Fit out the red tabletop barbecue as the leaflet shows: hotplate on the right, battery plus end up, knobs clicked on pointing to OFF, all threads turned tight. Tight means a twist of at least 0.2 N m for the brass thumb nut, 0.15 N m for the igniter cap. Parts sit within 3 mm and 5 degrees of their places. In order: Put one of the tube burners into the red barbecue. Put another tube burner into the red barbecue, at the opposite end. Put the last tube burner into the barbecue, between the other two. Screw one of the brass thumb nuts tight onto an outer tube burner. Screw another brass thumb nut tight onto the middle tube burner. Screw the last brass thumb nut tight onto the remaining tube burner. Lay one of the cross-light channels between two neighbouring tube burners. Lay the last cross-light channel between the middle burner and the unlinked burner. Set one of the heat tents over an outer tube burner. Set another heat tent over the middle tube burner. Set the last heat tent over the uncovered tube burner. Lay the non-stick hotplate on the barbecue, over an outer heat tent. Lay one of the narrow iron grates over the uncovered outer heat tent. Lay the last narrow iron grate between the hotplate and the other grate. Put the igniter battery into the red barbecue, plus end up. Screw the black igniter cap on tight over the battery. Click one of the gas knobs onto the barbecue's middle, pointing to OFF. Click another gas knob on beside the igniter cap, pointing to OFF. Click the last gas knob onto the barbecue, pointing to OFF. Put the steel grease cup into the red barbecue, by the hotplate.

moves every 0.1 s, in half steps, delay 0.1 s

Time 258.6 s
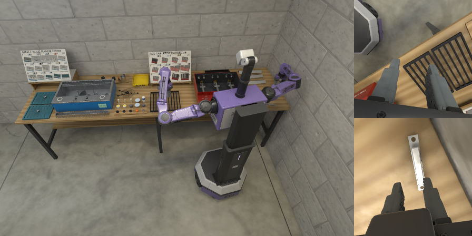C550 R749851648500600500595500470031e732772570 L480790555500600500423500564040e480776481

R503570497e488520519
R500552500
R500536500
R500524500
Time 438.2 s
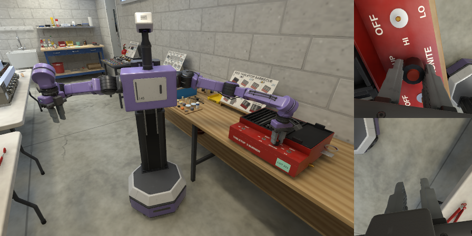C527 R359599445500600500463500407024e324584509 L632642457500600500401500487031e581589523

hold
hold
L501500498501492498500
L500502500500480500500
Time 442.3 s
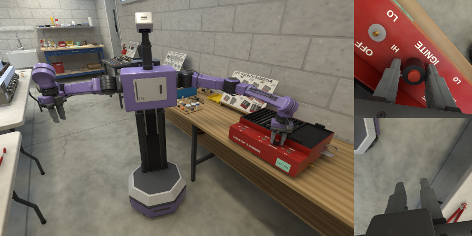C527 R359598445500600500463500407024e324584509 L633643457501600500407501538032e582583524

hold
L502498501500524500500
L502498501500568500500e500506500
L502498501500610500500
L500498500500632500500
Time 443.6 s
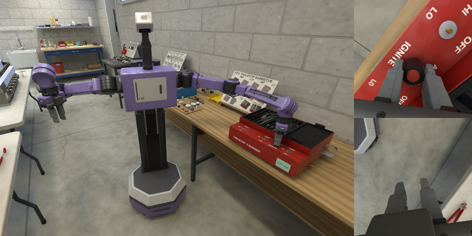C527 R359599445500600500463500407024e324584510 L633643456500600499554500584031e582585524

L501498502502638499500
L501498502501638498500e500506500
L501498502501636498500
L501498502501636498500
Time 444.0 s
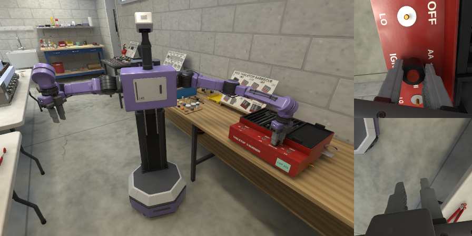C527 R359599445500600500463500407024e324584510 L633643456500600500598500518031e582586523

L501498502501636498500
L503498503501636498500e498506499
L503498503501636498500
L503496503501636498500
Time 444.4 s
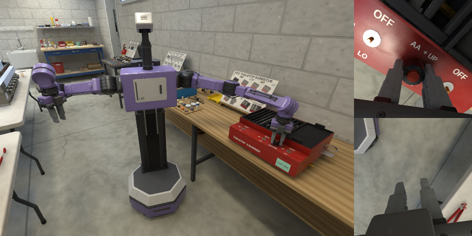C527 R359599445500600500463500407024e324584510 L632643456500600500580500441031e582587523

L503496503501638496500
L503496503499638498500e503504505
L504496501499636498500
L504496501499636498500
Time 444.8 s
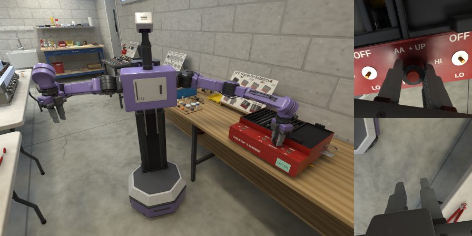C527 R359599445500600500463500407024e324584510 L632643457500600500511500401031e581588523

L504496501499636498500e501506504
L504496501499636498500
L504496501500636500500
L504496501500636500500
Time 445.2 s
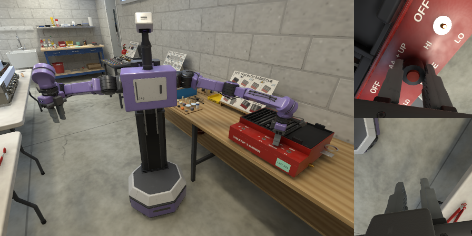C527 R359599445500600500463500407024e324584509 L632643457500600500435500424031e581589524

L504496501500612500500e497504495
L502496501500568500500
L502496501500528500500
hold
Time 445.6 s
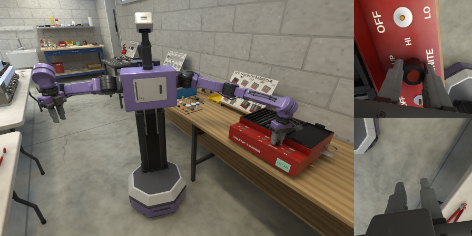C527 R359599445500600500463500407024e324584510 L632643457500600500402500482031e581589523

hold
hold
L502496501500498500510
L502496501498498499507
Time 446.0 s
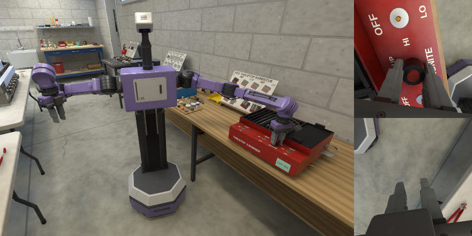C527 R359599445500600500463500407024e324584510 L632643457500600500401500485031e581590523

hold
L500500500500500500500
L500500500500476500500
L501500498500432500500
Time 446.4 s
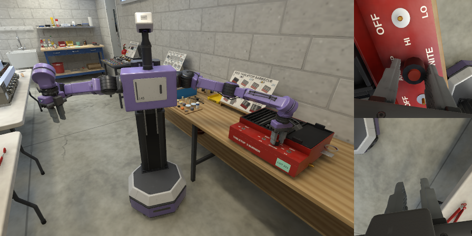C527 R359599445500600500463500407024e324584509 L633643457501600500401500485038e581589524

L500500500500390500500
L500498500500368500500e499500498
L500498500500364500500
L498500499500364500500
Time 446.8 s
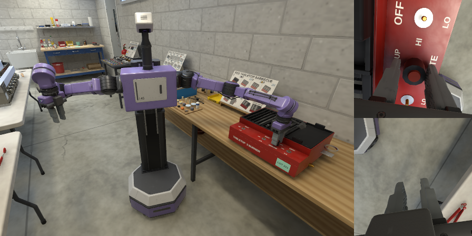C527 R359599445500600500463500407024e324584509 L633643457501600500422501438038e581588523

L500500500500364500500
L500500500498362499500
L500500500498362499500e501500502
L500500500498362499500
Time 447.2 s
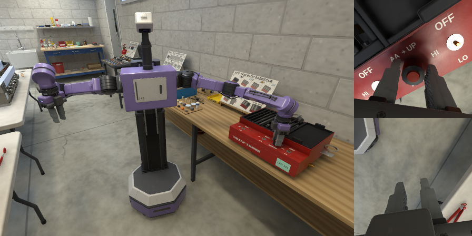C527 R359599445500600500463500407024e324584510 L633643457501600500492500400038e581588523

L500500500499364502500
L500500500499364502500
L499498502499364502500
L500498500500362500500e499496502
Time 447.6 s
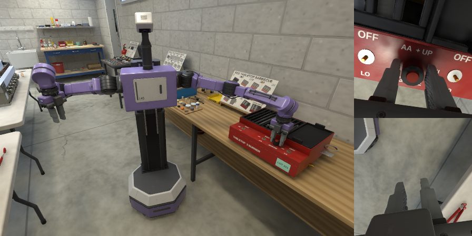C527 R359599445500600500463500407024e324584510 L633643457501600500568500426038e582587523

L499498502500362500500
L500500500500362500500
L500500500498364499500e502500501
L500500500498364501500
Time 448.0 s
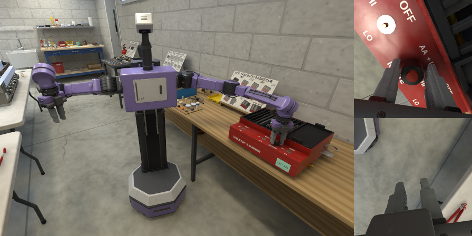C527 R359599445500600500463500407024e324584509 L633643457501600500600499500038e582586524

L498500499498364501500
L500500500499362502500
L500500500500362500500
L500500500500364500500e498500499
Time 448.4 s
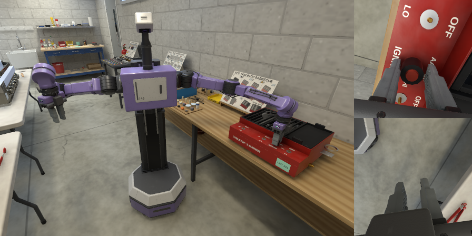C527 R359599445500600500463500407024e324584510 L633643457501600500568500573038e582585524

L500500500500364500500
L499500502498364501500
L500500500498362501500
L500500500498362499500
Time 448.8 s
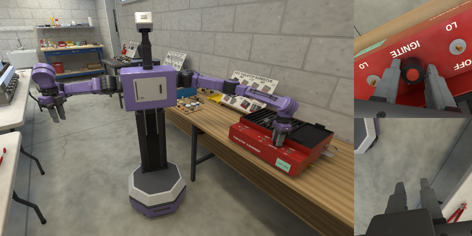C527 R359599445500600500463500407024e324584510 L633643457501600500493500600038e582585523

L500498500500364500500e501496498
L500500500500364500500
L500498500500388500500
L500498500500430500500
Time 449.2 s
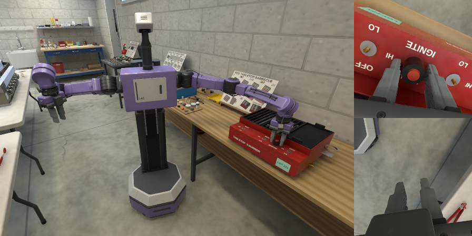C527 R359599445500600500463500407024e324584509 L633643457501600500422500563038e582584524

hold
hold
hold
L500500500500502500487
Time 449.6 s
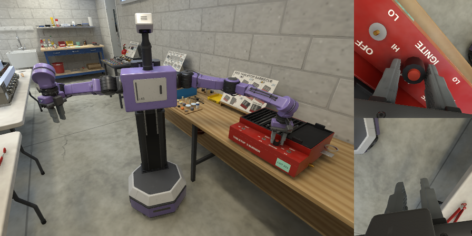C527 R359598445500600500463500407024e324584509 L633643457501600500407501536038e582583523

hold
hold
hold
L502500501498506499500
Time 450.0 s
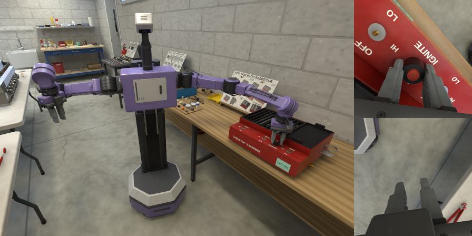C527 R359599445500600500463500407024e324584509 L633643457501600500407500537031e582583523

L502500501500546500500
L502500501500590500500e498510501
L502500501500624500500
L502500501500634500500
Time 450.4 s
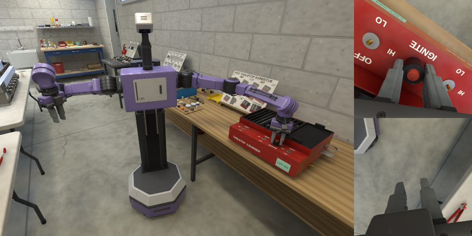C527 R359599445500600500463500407024e324584509 L633643457501600500423500564031e582583524

L500500500500636500500
L500500500501636498500
L500500500501638498500e502508501
L500500500501638498500
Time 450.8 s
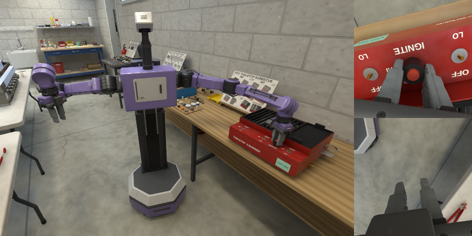C527 R359599445500600500463500407024e324584510 L633643457501600500494500600031e582584524

L499500502502638501500
L501500502502638501500
L501500502502636499500e499506498
L501500502501636498500
